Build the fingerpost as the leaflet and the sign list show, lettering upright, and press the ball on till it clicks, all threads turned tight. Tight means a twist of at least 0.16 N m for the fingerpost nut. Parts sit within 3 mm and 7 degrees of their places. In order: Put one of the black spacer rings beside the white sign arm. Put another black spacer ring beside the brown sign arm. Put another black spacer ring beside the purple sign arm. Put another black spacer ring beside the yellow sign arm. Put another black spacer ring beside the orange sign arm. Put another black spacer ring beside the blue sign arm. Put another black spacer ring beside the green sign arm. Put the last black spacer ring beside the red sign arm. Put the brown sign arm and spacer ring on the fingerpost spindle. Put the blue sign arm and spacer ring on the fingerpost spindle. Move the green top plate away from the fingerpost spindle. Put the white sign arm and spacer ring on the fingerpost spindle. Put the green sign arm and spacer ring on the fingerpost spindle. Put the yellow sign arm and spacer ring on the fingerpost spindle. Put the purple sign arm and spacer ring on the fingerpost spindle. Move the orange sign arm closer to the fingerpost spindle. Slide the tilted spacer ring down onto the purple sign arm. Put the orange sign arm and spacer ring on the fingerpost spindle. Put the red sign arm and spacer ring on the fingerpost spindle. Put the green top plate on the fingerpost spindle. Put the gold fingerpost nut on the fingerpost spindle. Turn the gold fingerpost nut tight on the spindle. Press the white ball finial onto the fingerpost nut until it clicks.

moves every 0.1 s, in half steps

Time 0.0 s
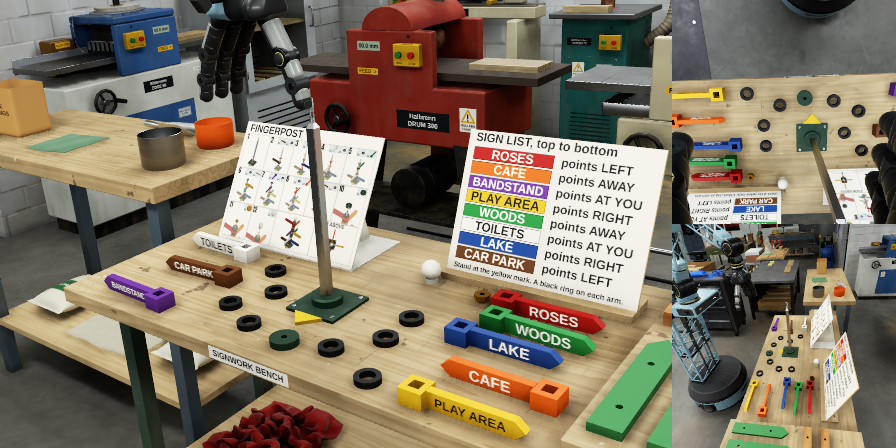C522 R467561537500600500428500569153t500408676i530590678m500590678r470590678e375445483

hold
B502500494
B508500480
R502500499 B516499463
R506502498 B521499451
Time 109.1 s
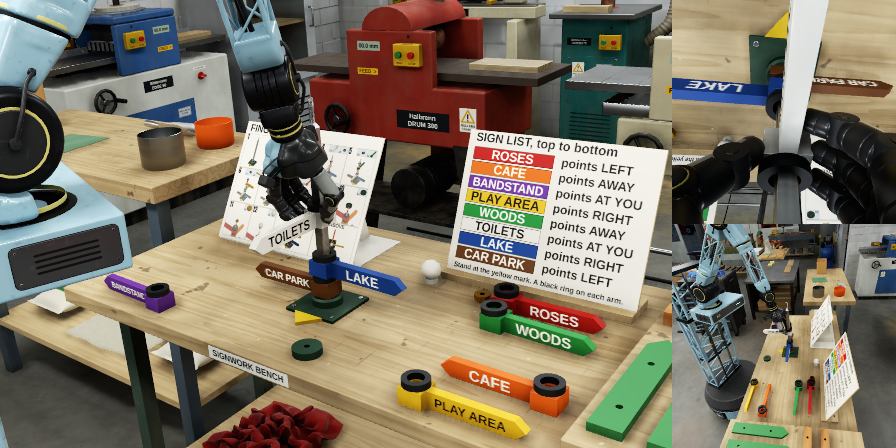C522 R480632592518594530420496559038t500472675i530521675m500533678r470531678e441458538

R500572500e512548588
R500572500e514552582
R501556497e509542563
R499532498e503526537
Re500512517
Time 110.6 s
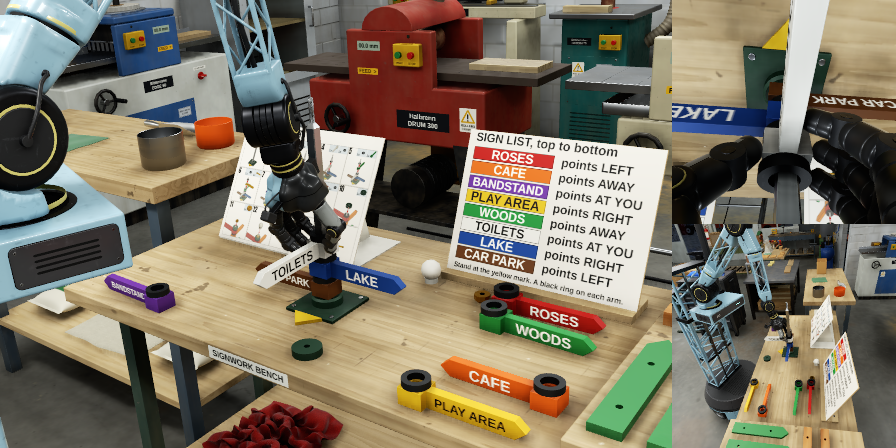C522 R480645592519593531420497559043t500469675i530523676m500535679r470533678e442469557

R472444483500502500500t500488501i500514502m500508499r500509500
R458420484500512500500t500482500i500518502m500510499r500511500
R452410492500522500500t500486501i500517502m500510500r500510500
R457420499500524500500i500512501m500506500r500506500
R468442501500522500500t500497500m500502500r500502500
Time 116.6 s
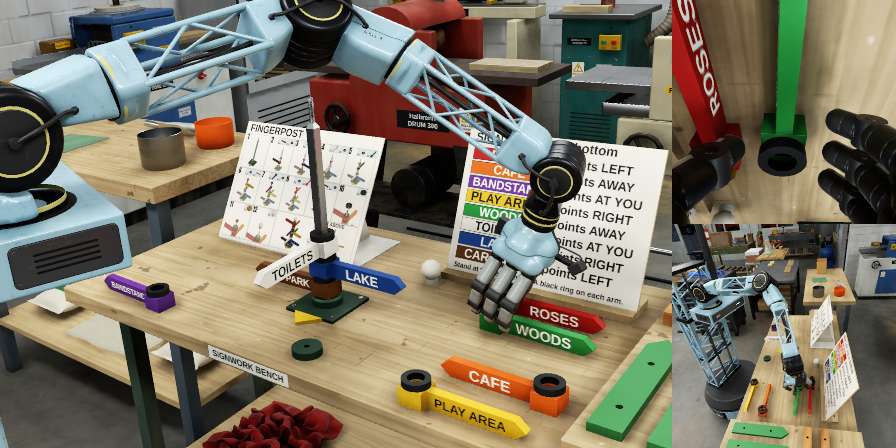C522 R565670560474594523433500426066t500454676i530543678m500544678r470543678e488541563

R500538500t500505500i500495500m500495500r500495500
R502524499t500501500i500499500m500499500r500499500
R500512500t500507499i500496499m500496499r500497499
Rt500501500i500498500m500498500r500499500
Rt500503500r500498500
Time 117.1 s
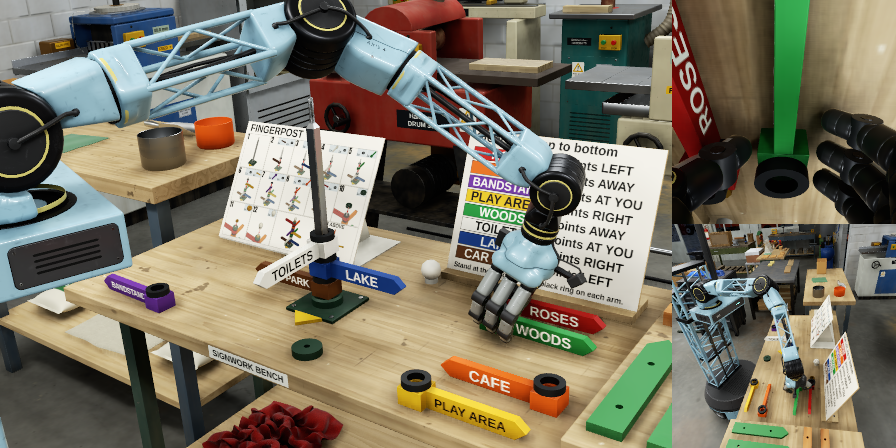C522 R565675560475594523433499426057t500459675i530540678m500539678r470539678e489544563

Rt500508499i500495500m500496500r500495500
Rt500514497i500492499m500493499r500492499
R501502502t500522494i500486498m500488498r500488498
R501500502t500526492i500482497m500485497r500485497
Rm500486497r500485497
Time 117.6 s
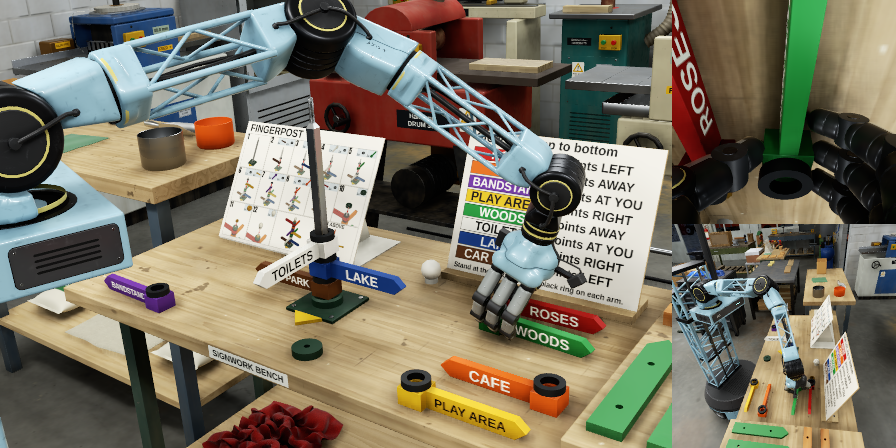C522 R565675561475594523433500426039t500472673i530525676m500534677r470533677e489545563

R500498500t500521493i500489498m500483496r500483496
Rt500521493i500493499m500481496r500481496
Rm500480496r500480496
hold
Rt500522492
Rt500520493i500497499m500483495r500483495
Rt500515496i500501500m500486497r500487497
hold
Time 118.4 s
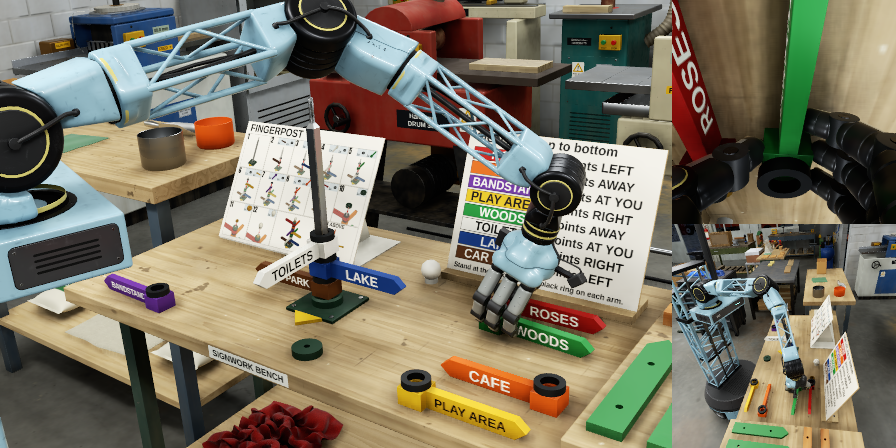C522 R565674560475594523433500426038t500472674i530521676m500533678r470532678e489544563

R498494501
R496468501500498500500i500499500m500487497
R489434504500492500500e482454513
R476400509500480500500t500517494i500498499m500486496r500486496e467432525
R461384517500468500500
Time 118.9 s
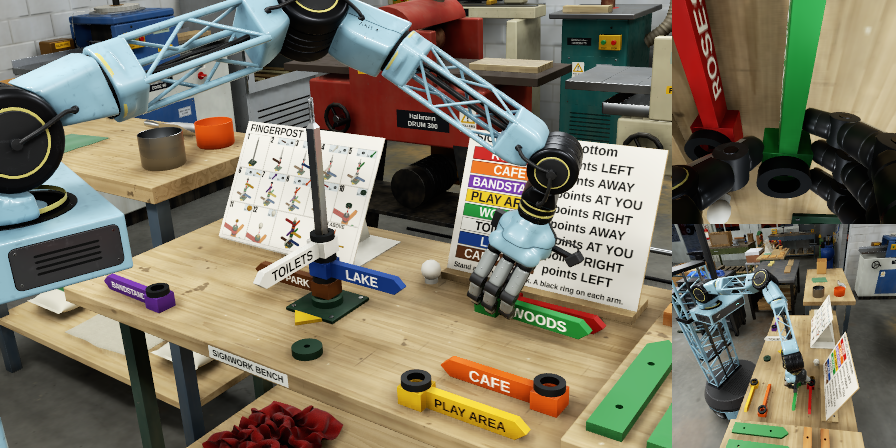C522 R562663561473594522438500422039t500471675i530521676m500533678r470532678e485535565

R448378522498460501500t500519493i500497499m500484496r500485496
R438382523498456501500t500522492i500496499m500483495r500483495
R431384528499452503500t500524491i500495499m500482495e431416537
R428386529497448503500t500525491i500494499m500480495r500481495e425420535
R424390531497446503500e420418530
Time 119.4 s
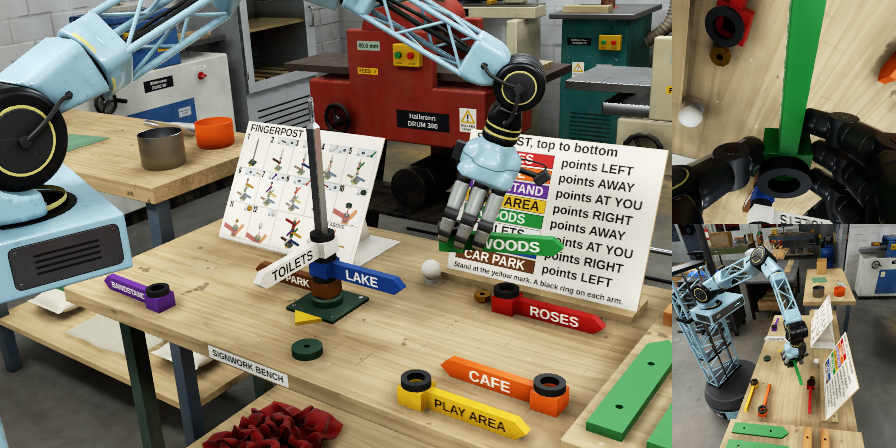C522 R546632568468594509474500404038t500472674i530520675m500533678r470532678e468511574

R423390529497444503500
R423390529497442503500
R424390531496442501500
R427388532496442501500
R428386529497442503500e408424499
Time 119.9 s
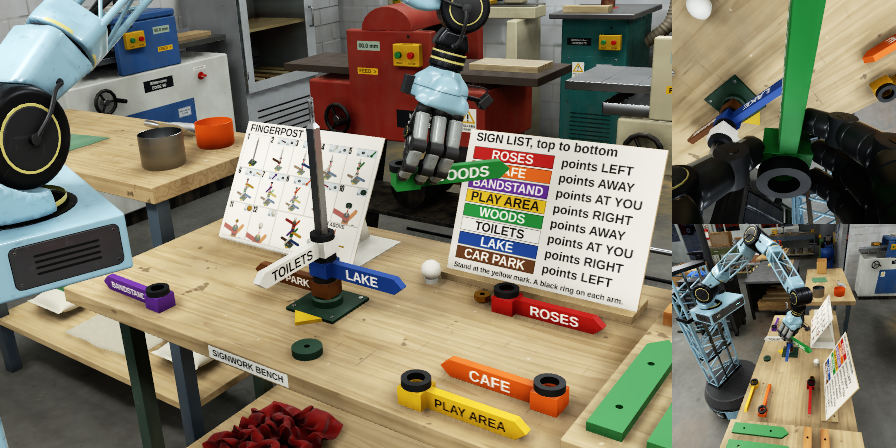C522 R526604575468594491524499403038t500472675i530520676m500532679r470532678e444488577

R431386528497444503500e409428492
R430386531499446503500e407428482
R428386531498450501500
R424392535498452501500
R414410545496456501500
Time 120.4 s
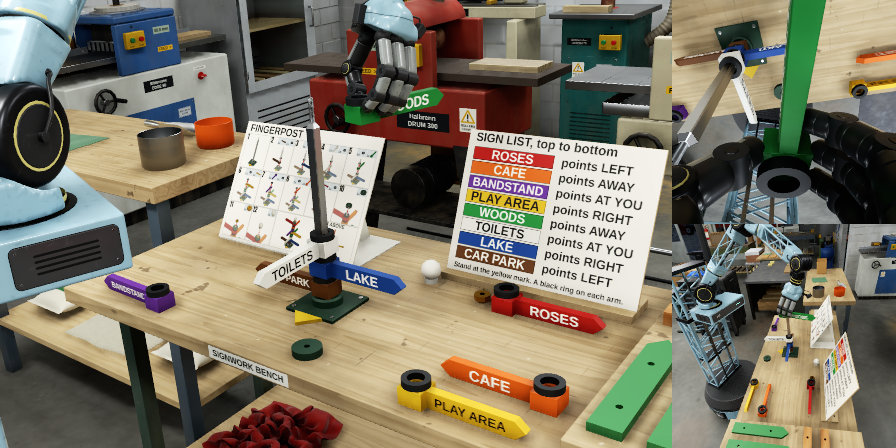C522 R507575582476594477566498425038t500472675i530520676m500532679r470532678e419468570

R408432552496462501500
R416464549499472503500
R435490537499482503500
R467502521
R488502509
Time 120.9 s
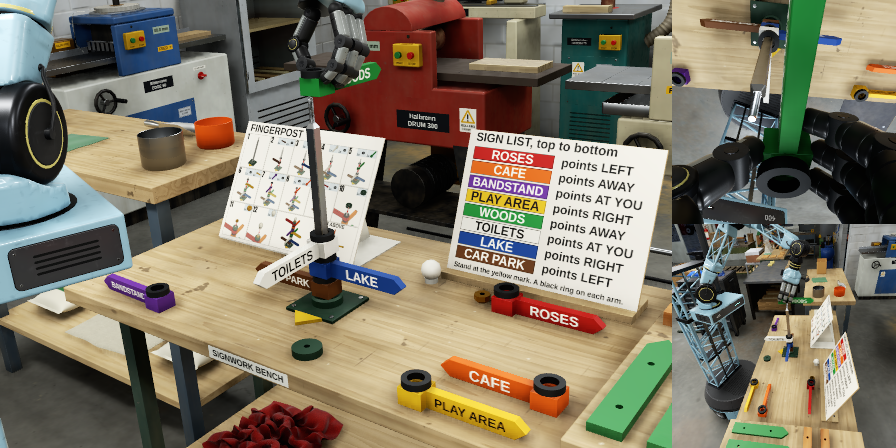C522 R489566593482594471581498442038t500472675i530520676m500532679r470532678e405460565

hold
hold
R495498515502500499500
R489498532503502497500
R485500540
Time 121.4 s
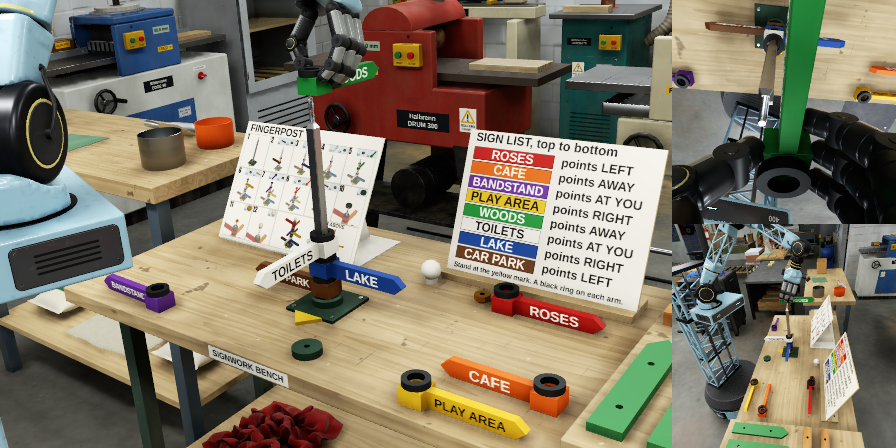C522 R488566596482594472581498441038t500472675i530520676m500532679r470532678e404460566

R486502537501502497500
R491510527501500497500i500496499m500480494
R493520515e490508514
R497538503502500499500
R500554500
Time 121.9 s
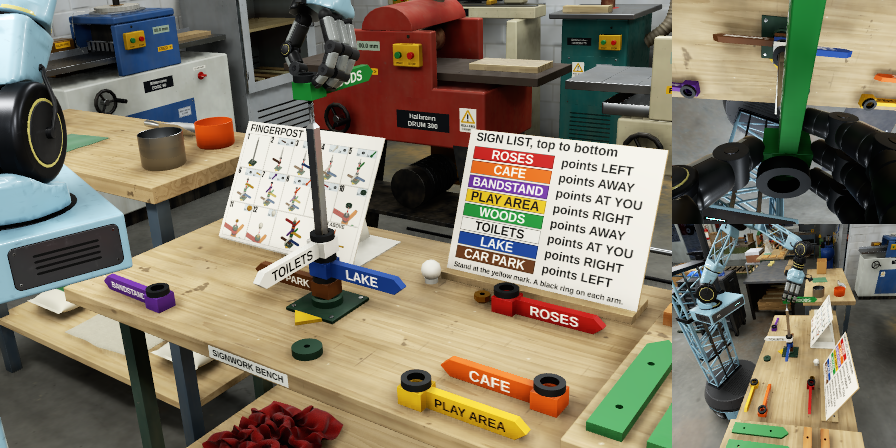C522 R485571602483595472580497441038t500472675i530520676m500532679r470532678e402463570

R502558499
R500554500
R500546500
R500542500
R499536498
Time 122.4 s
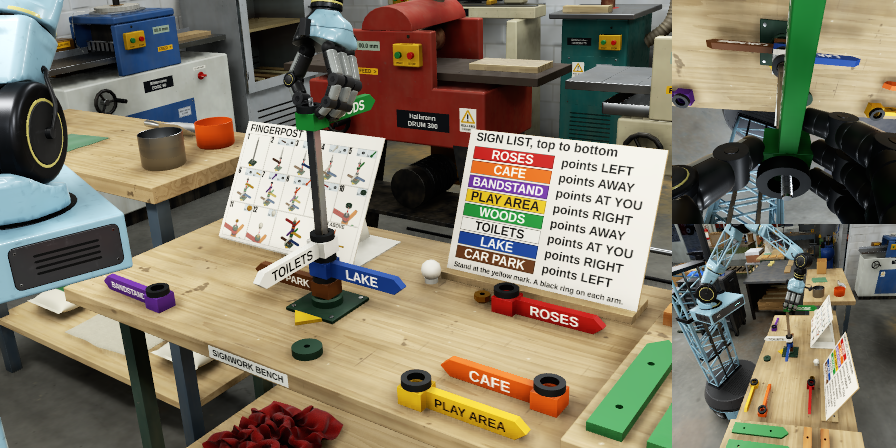C522 R485585602483595473580497441038t500472675i530520676m500533679r470532678e405467575

R500532500
R500518500
hold
hold
hold
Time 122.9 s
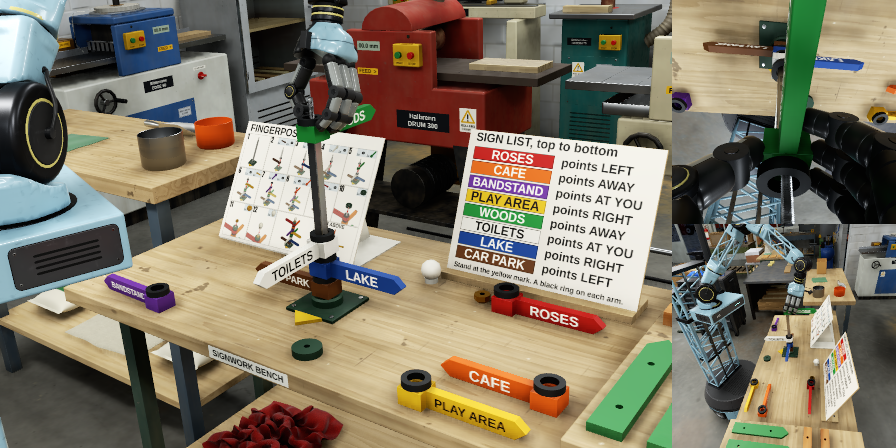C522 R485589602483595473580497441038t500472675i530520676m500533679r470532678e406469576

R500528500
R500558500e506526528
R501588502
R501602502
R500612500t500524491m500479493r500480494
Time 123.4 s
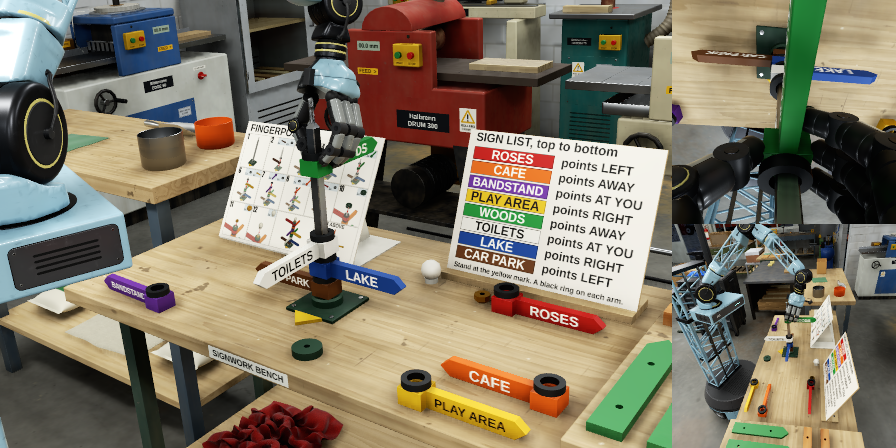C522 R485609602483595472580497440038t500472675i530520676m500533679r470532678e409476583

R500616500
R500606500
R500592500e520552535
R500570500
R500548500
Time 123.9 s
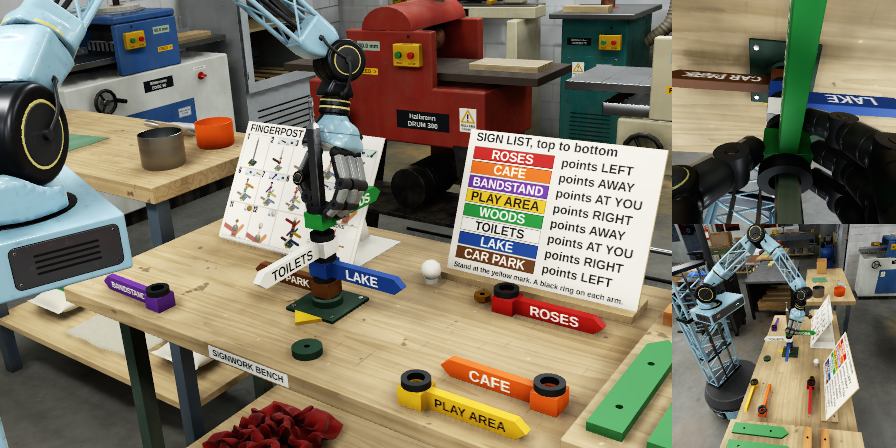C522 R485633602483595472580497440038t500472675i530520676m500532679r470532678e415490593

R502522499
hold
hold
R500498500498500501500t500518494i500497499m500484495r500485496
R501498502496500501500t500506498i500499500m500494499r500495499
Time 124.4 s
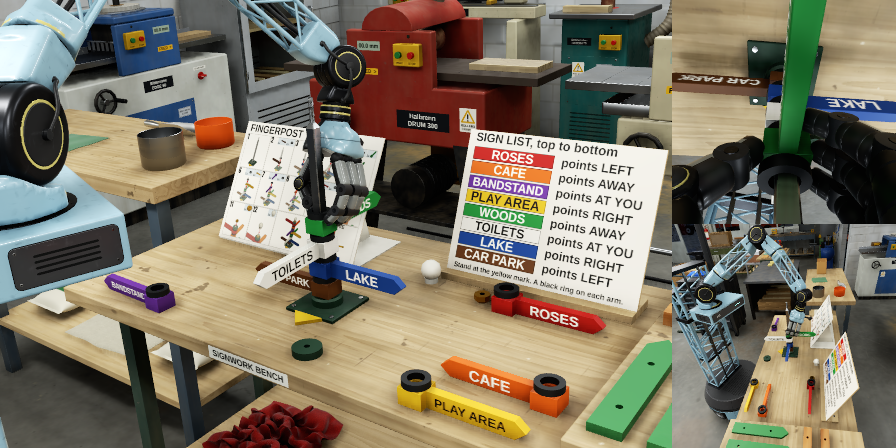C522 R485635602483594472580497440038t500471675i530520676m500533679r470532678e416492594

Rt500499500i500501500m500501500r500501500
hold
Ri500501500m500501500r500501500
R503496501t500499500i500501500
R513476512500504500500t500497500i500503500m500502500r500503500
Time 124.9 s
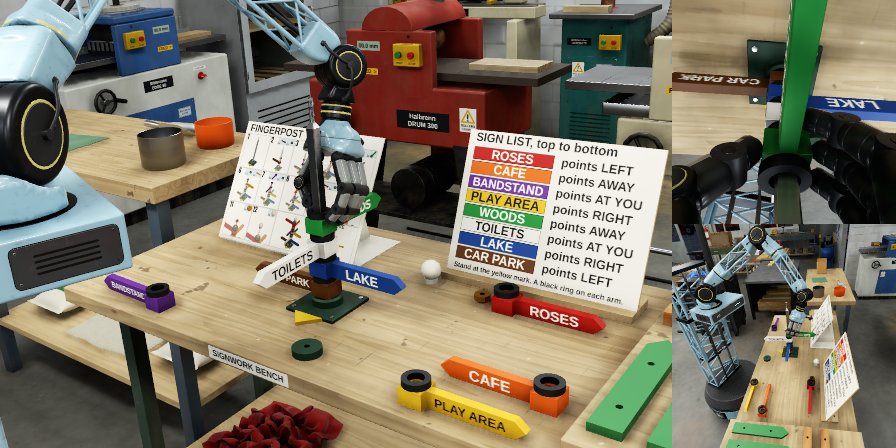C522 R486634602483594471580497440043t500469675i530522676m500535679r470534678e416492594

R529452521500508500500t500492500i500510500m500506499r500506499
R556432511500518500500t500487500i500516501m500509499r500509500
R575432489501530502500t500487501i500518502m500510500r500511500
R578462447501538502500t500489501i500515501m500508500r500509500
R570498409501542502500i500510501m500504500r500505500
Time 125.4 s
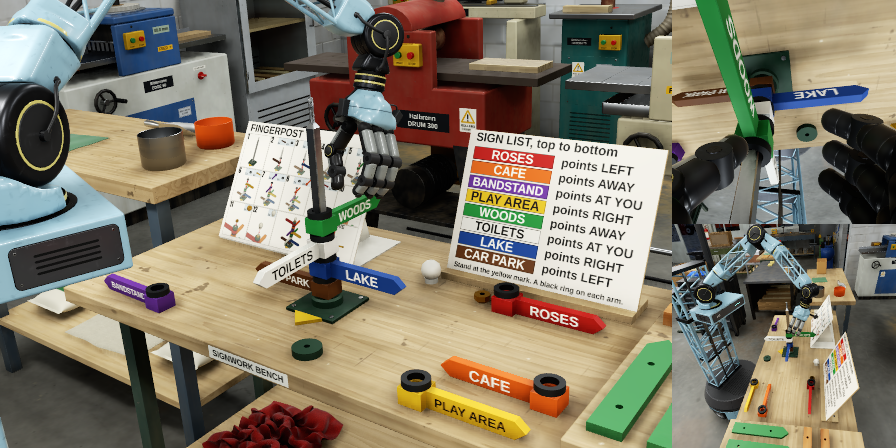C522 R502621598476594476564497423067t500455676i530542678m500546678r470546678e424490590

R556526387501546502500m500501500r500501500e570512476
R546538384503550501500e568516476
R537544383502552499500
R531546384500552500500
R526550381500554500500
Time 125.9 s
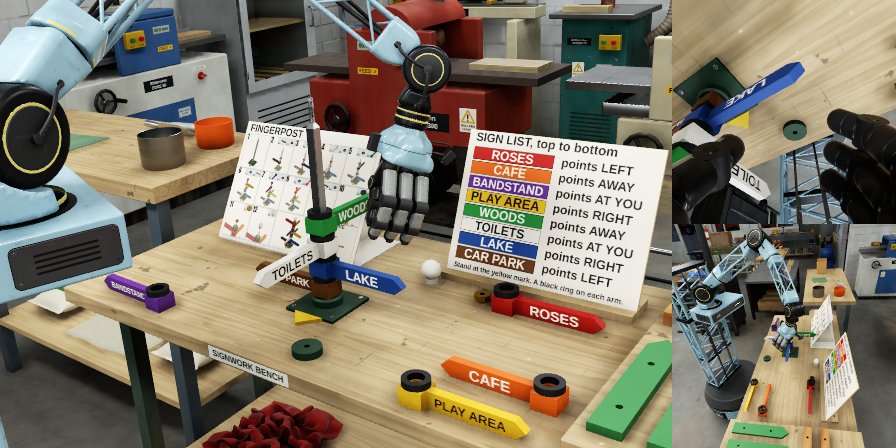C522 R512632568467594490522498403070t500453676i530545678m500546678r470546678e443494583

R524552382502554499500
R520550383502554499500e572524460
R517552382502552499500e572528458
R514552384499552498500e573528451
R513552382499550498500e573528445
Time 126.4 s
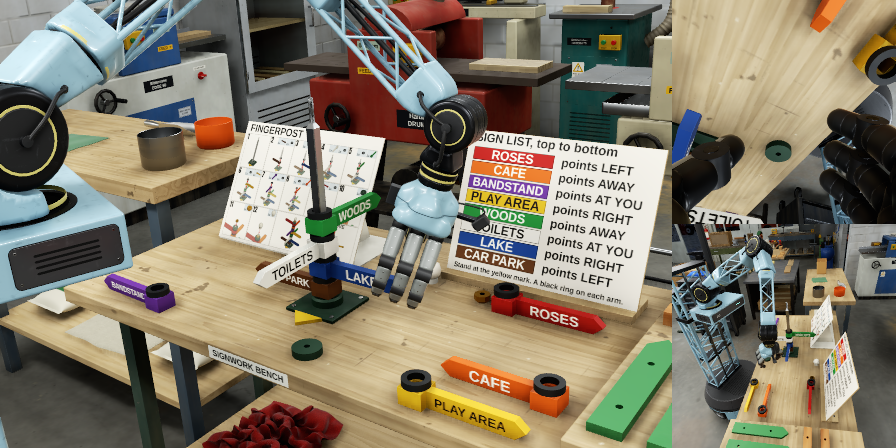C522 R517646538467594508474499404070t500453676i530545678m500546678r470546678e463501571

R516550383501548497500e575534439
R516552385502544499500e576538435
R518556389500540500500e573544434
R516560396499534498500e568548436
R513558422499524498500e555546447
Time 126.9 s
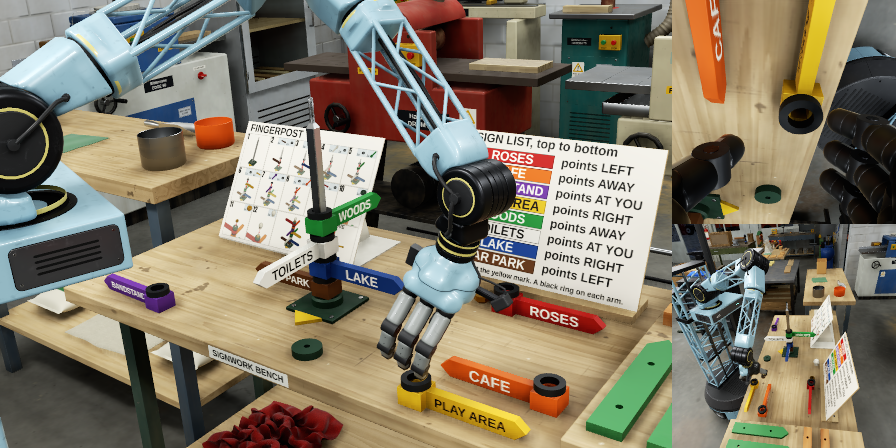C522 R522661510472594520441499419070t500453676i530545678m500546678r470546678e483512554

R508552452499514498500e538538464
R503532480499506498500e520524484
R502510493e505506496
Re499500503
hold
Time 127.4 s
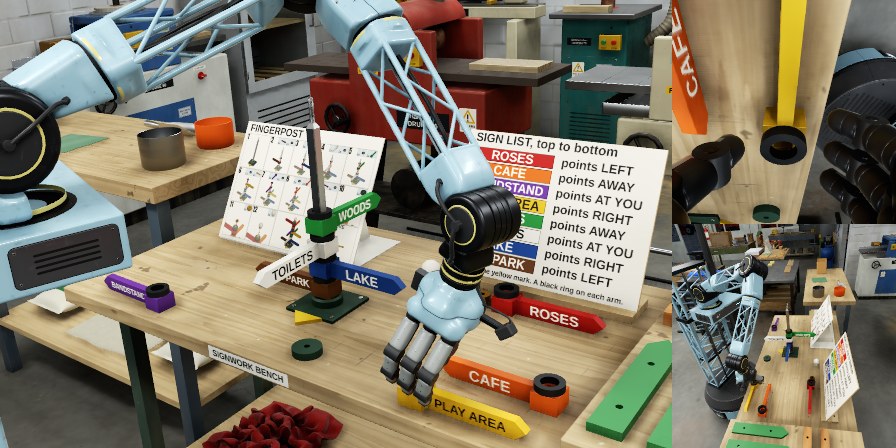C522 R523666505473594521437500422070t500453676i530545678m500546678r470546678e489517549

R498504501t500502500i500498500m500498500r500498500
R500524500t500505500i500495500m500495500r500495500
R500542500500502500500
R502542499t500505500i500495500m500495500r500495500
R499530498i500498500m500498500r500498500
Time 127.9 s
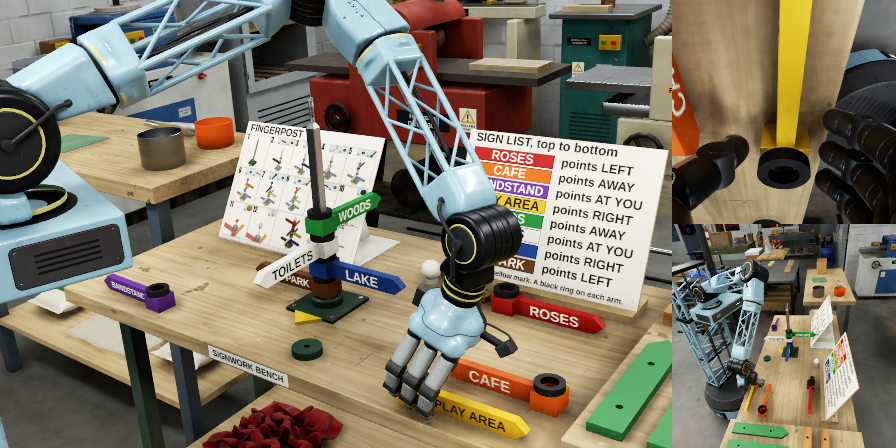C522 R523674505473594521437500422061t500457676i530540678m500541679r470541678e491522549

R499516498t500509498i500495499m500495499r500495499
Rt500501500i500499500m500499500r500499500
Rt500505499i500497500m500496499r500497500
Rt500498500i500499500m500500501r500500501
Rt500501500m500498500r500499500
R501500502t500504500i500495500m500496500r500496500
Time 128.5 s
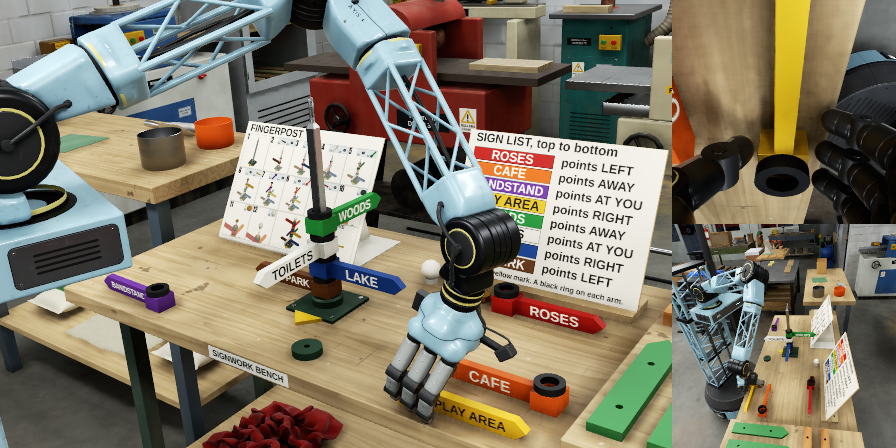C522 R523675505473594521437499423054t500461675i530539678m500538678r470538678e491524549

Rt500508501i500492501m500492500r500492500
R498498501t500511501i500489501m500489500r500489500
Rt500511500i500488500m500488500r500488500
Rt500499500i500488500m500499500r500497500
Ri500489499r500501499
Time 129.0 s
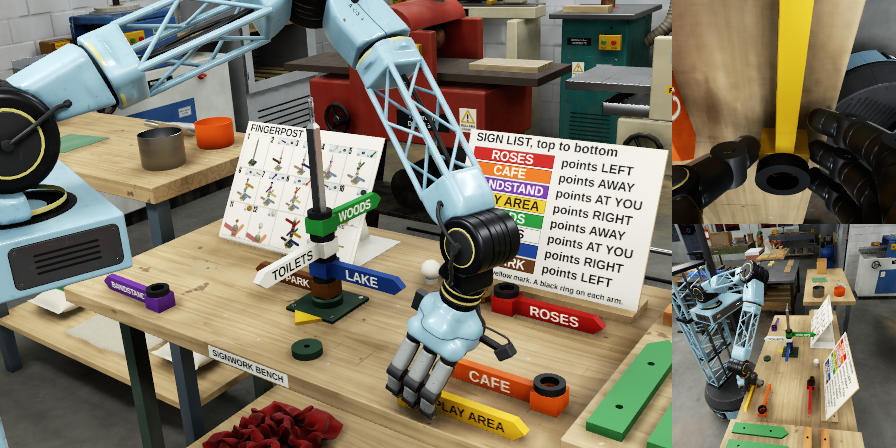C522 R523674505473594521437500422040t500467677i530527678m500531679r470531679e491523548

Ri500489500r500501499
Rt500514496i500498498m500491498r500492498
Rt500525492i500495497m500486496r500485497
Rt500533488i500492495m500481495r500481495
Rt500530489
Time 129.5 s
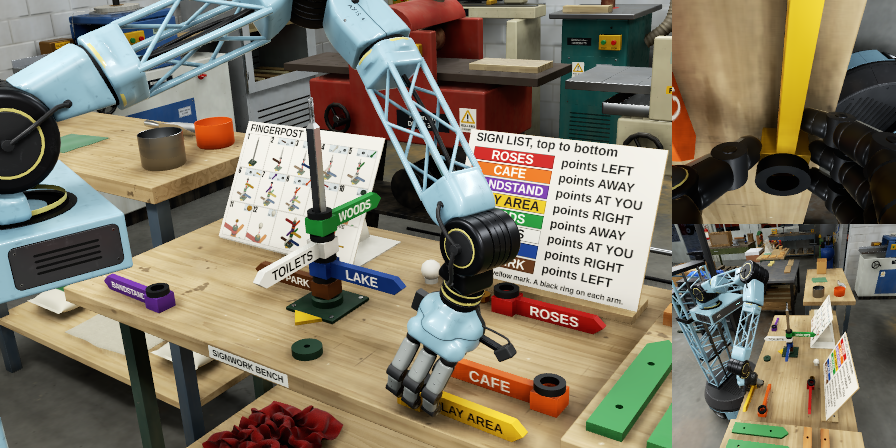C522 R523675505473594521437500422038t500470676i530519676m500531679r470530678e491523548

R500496500i500492497m500480494
R498474505e487482511
R492444514t500528489e475458518
R479414529e455430528
R468398546500498500500e437412537
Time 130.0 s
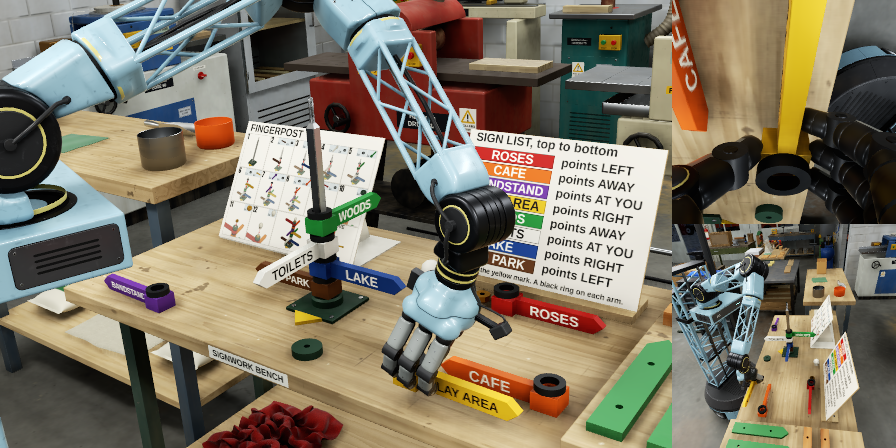C522 R521664508474594522437500423038t500470675i530519676m500531679r470530678e486515552

R461394560e424408542
R457396568e417410542
R456400570499498503500e412416540
R457400572e408418535
R457400574e404420528
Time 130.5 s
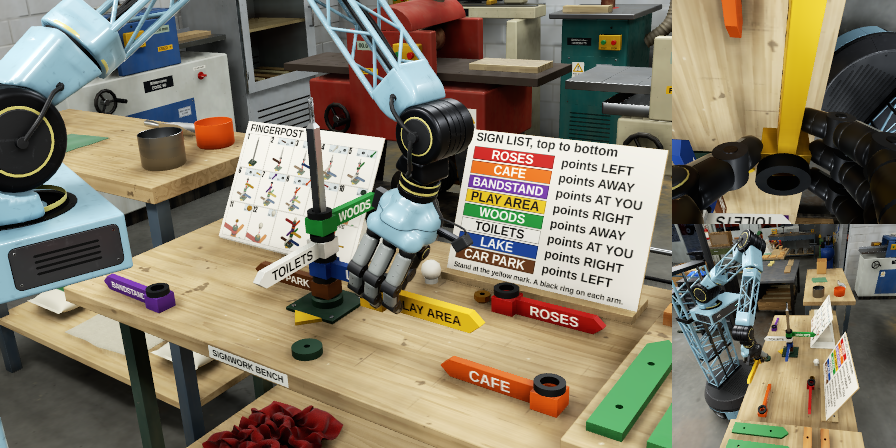C522 R510637525474594521438500422038t500470675i530519676m500531679r470530678e464491562

R459400573501498502500e401422520
R461398572501496502500e400426512
R463396572e400430506
R464396569499498503500
R465396571
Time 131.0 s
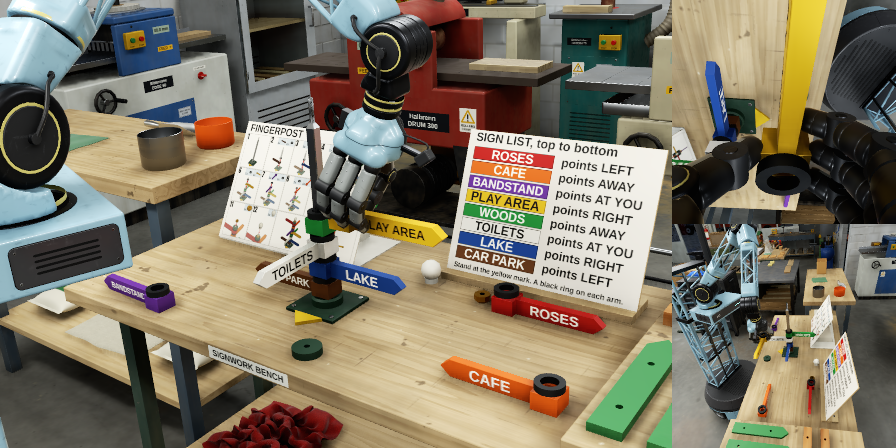C522 R499610544473594520439499421038t500470675i530519676m500531679r470530678e436471564

R467396572501498502500r500481494
R467396572501496502500
R467398572
R466400575e420460475
R466404579
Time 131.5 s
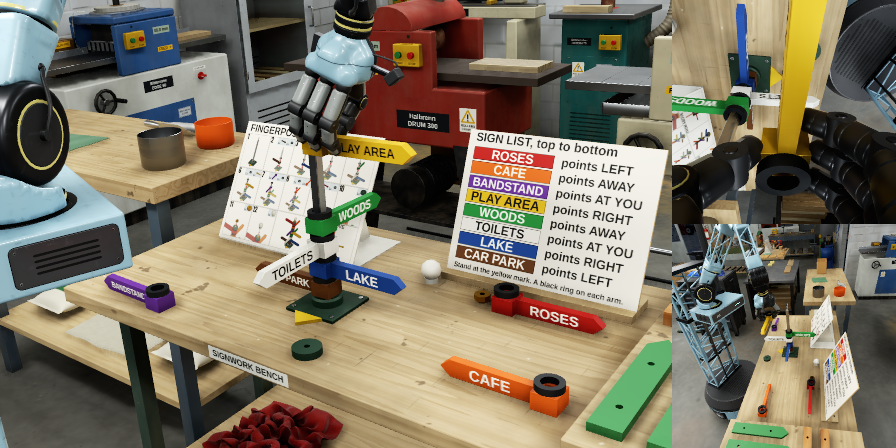C522 R490583562472594519440499420038t500470675i530519676m500531679r470530678e412456557

R464410586499498503500
R461426594
R458444599501498502500
R463470589
R472492568
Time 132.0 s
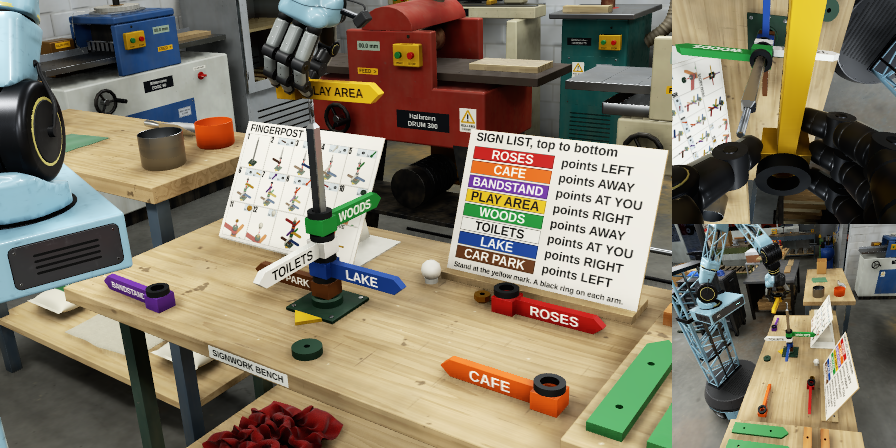C522 R480566586472594518441498419038t500470675i530519676m500531679r470530678e397451553

R487502539
hold
R498500501
R499500498
R503500501
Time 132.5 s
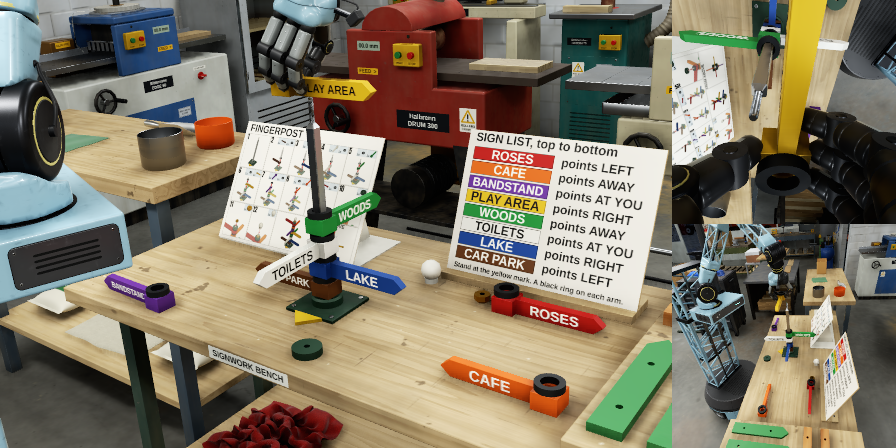C522 R478566591471594519441498419038t500470675i530519676m500531679r470530678e396452554

R517500504e508514521
R531500510e518522532
R539500513498500501500e525522531
R537502512
R528510506
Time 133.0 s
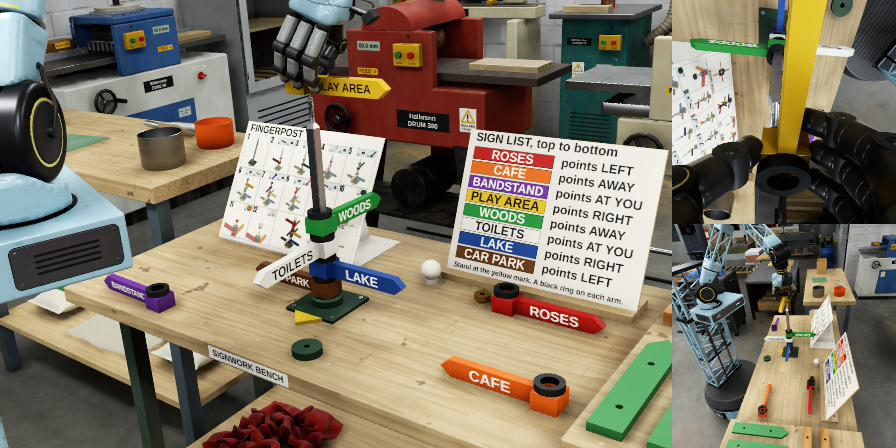C522 R485567593471594518441497419038t500470675i530519676m500531679r470530678e401456560

R517522504
R505540502
R502554499499500498500
R502558499
R500554500
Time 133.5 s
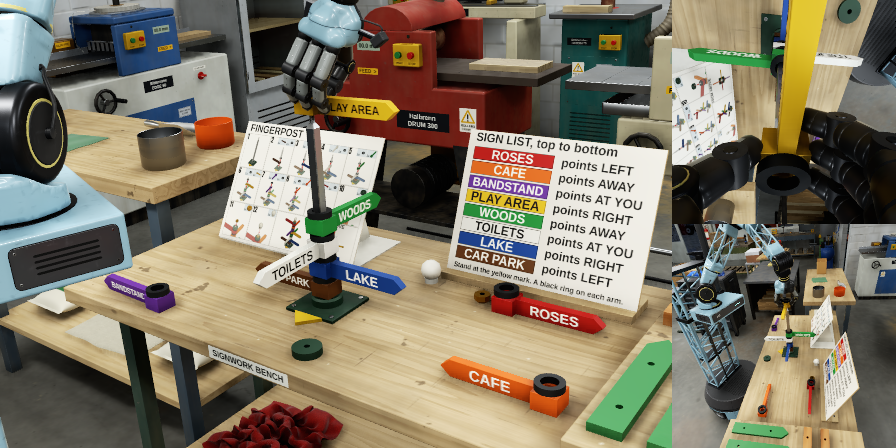C522 R487578594471594518442497419038t500470675i530519676m500531679r470530678e405461566

R499546498
R500540500e508518522
R500536500
R500532500
R499518498
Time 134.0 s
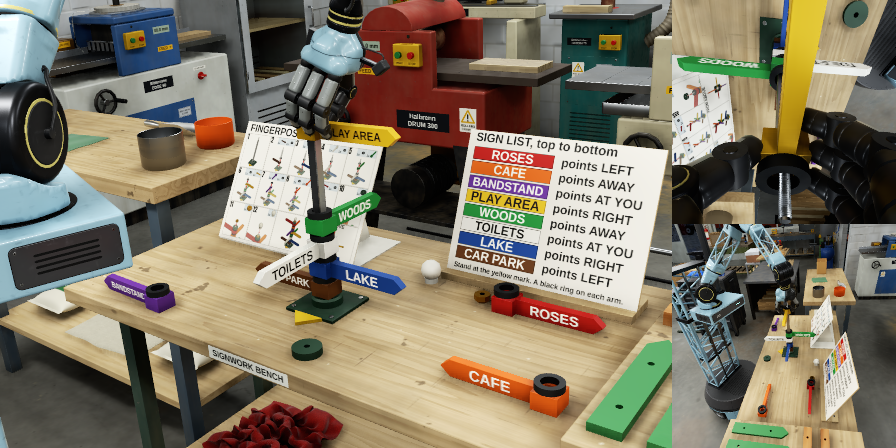C522 R487589594471594518441497419038t500470675i530519676m500531679r470530678e408465571

Rt500527490i500493497r500480493
hold
hold
R500528500
R500560500
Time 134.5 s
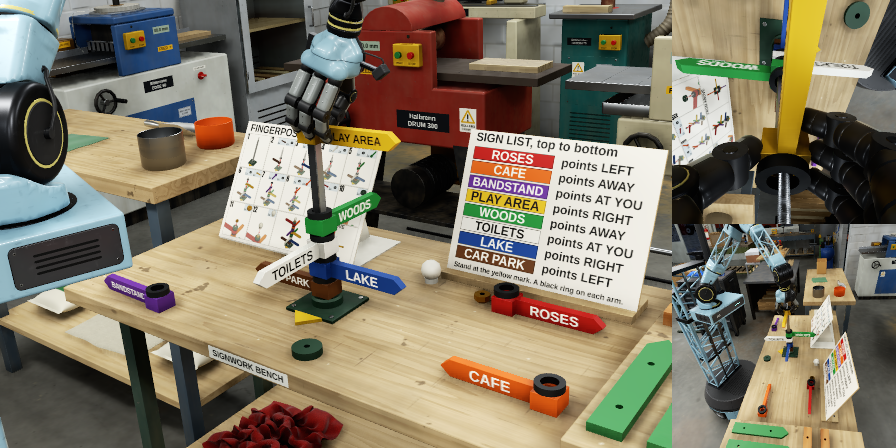C522 R487591594471594518441497419038t500470675i530519676m500531679r470530678e409466572

R500592500
R500606500e535554547
R502608499e535558547
R500598500e534552539
R499572498e527538526
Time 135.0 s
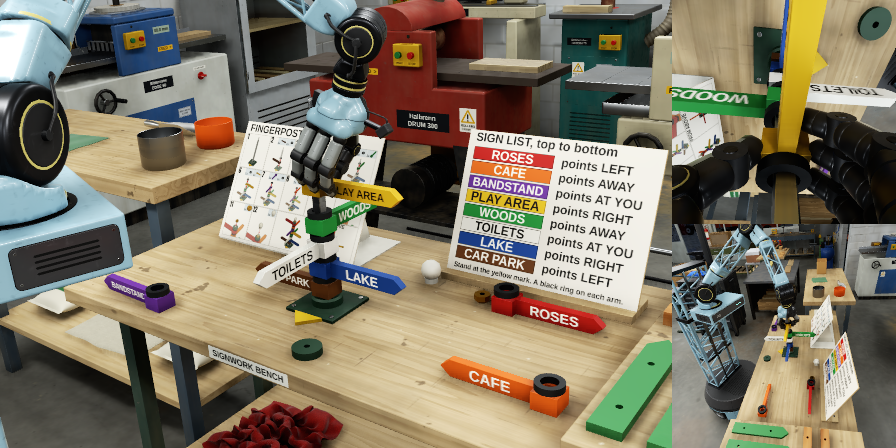C522 R487618594470594517442497419038t500470675i530519676m500531679r470530678e418479583

R499548498
R500524500
hold
hold
R499498498501500502500t500521493i500495498m500485496r500485495
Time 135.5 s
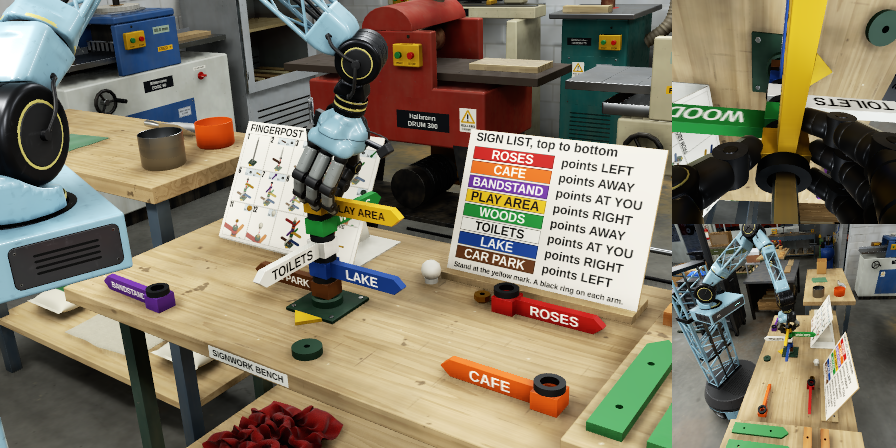C522 R487624594471594518441497419038t500470675i530519676m500531679r470530678e421483585

R502500499501500504500t500507498i500498500m500495499r500495499
R502500499t500499500i500501500m500501500r500501500
hold
Rt500499500i500501500
R501494497502498499500i500501500m500501500r500501500
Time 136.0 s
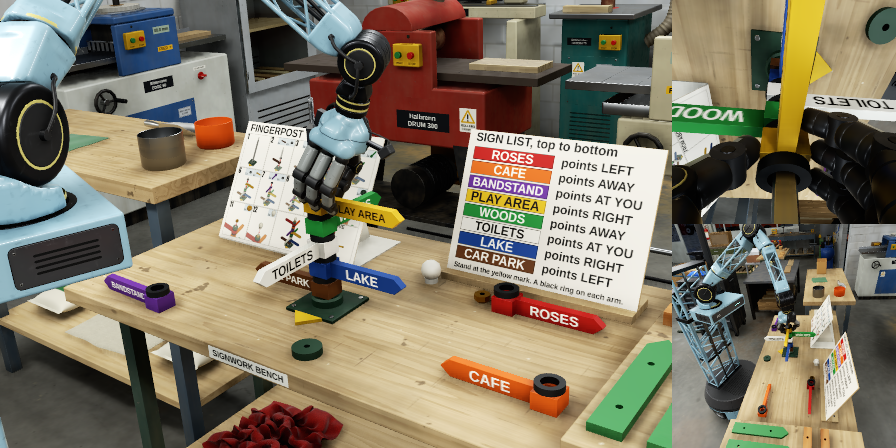C522 R487624594469593518441497419042t500468676i530520676m500533679r470532678e422483585

R513474484502494499500t500498500i500503500m500503500r500503500
R526450467500486500500t500493500i500510501m500506500r500507500
R533430440500472500500t500488500i500517501m500508499r500509500
R525422418500456500500t500487500i500519501m500510499r500511500e509464460
R495440401500444500500t500489500i500517501m500509499r500510500
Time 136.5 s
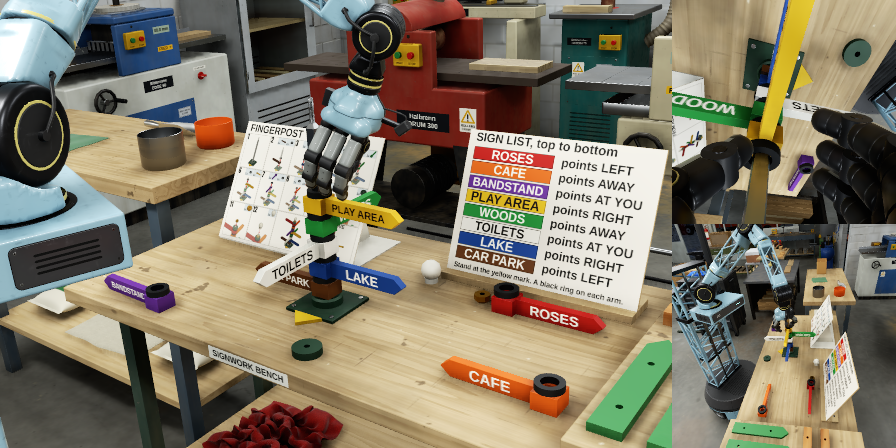C522 R493611583467593513459498409059t500459676i530535677m500540678r470540678e424476578

R463466396498438501500t500494500m500505500r500506500
R430498407498434501500
R409522423498432501500
R395540450498430501500t500499500
R393546472498428501500
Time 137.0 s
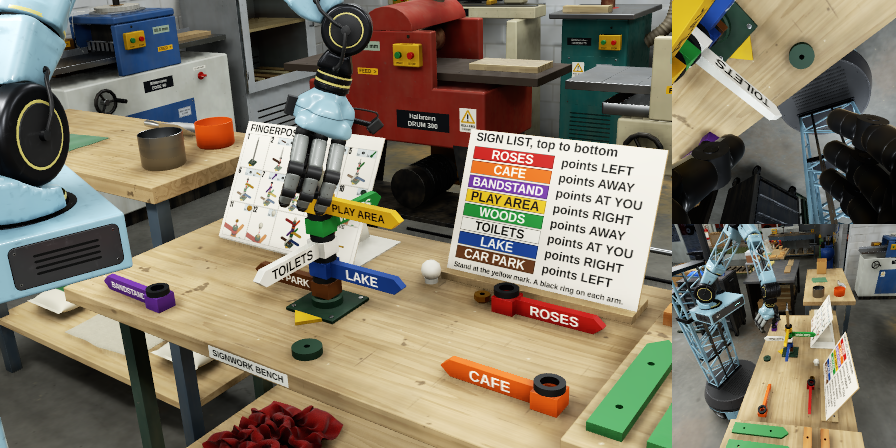C522 R475611560466594493517499401070t500453676i530545678m500546678r470546678e416465568

R396552497498428501500e438492513
R397552516498428501500
R401552531497428499500
R404548541500430500500
R410548549500430500500
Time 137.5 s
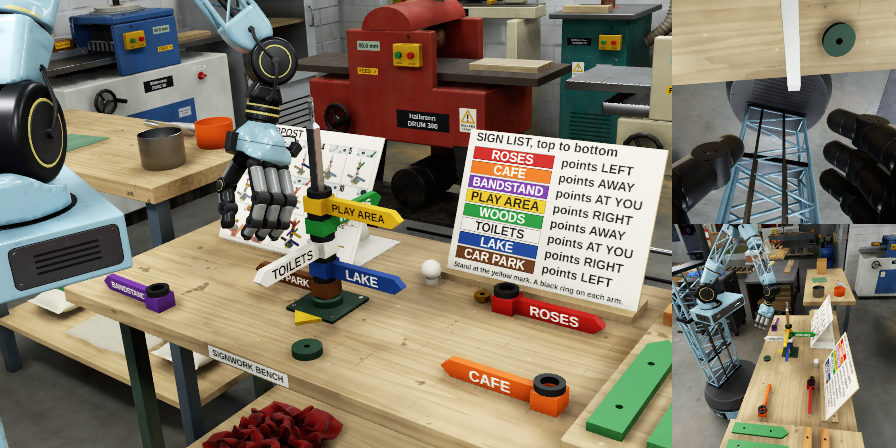C522 R449624564477594473574499432070t500453676i530545678m500546678r470546678e400464572

R412548557500430500500
R415546562500430500500
R416544566501430502500
R417546570501430502500
R418548572503432501500
